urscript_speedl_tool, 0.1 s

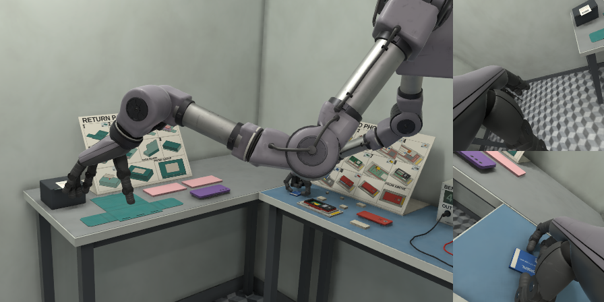R 296 607 1708, -6 100 -6, -67 0 74, 21, tips 16 21 108, 23 72 110, 5 44 74, -11 40 66, -27 38 59. L -236 341 915, 0 100 0, 93 0 -36, 96, tips 15 12 123, 26 -105 124, 5 -106 125, -16 -106 122, -40 -102 103. Base. Camera 607, 1 25 97, 100 -4 0

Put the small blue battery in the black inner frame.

speedl(in_tool([0.000, 0.000, 0.000, 0.00, 0.00, 0.00]), a=5) # right
rq_move(208) # right
set_thumb([-0.003, 0.032, 0.000]) # right
set_index([0.000, -0.025, 0.000]) # right
set_middle([0.000, 0.000, 0.000]) # right
set_ring([0.000, 0.000, 0.000]) # right
set_little([0.000, 0.000, 0.000]) # right
speedl(in_tool([0.000, 0.000, 0.000, 0.00, 0.00, 0.00]), a=5) # left
rq_move(0) # left
set_thumb([0.000, 0.000, 0.000]) # left
set_index([0.000, 0.000, 0.000]) # left
set_middle([0.000, 0.000, 0.000]) # left
set_ring([0.000, 0.000, 0.000]) # left
set_little([0.000, 0.000, 0.000]) # left
set_base([0.000, 0.000, 0.00])
